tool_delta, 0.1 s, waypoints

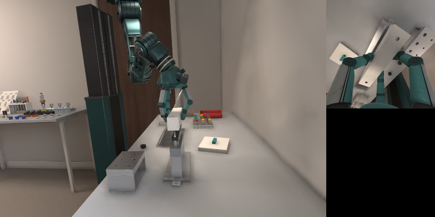R 27 133 595, 0 100 0, -99 0 16, 48, tips 0 -27 155, 30 17 153, -30 17 154. Base. Camera 317, -1 18 98, 100 7 0

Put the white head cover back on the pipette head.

R500499503500500499485t500523490i490494497m510494498 B500500500
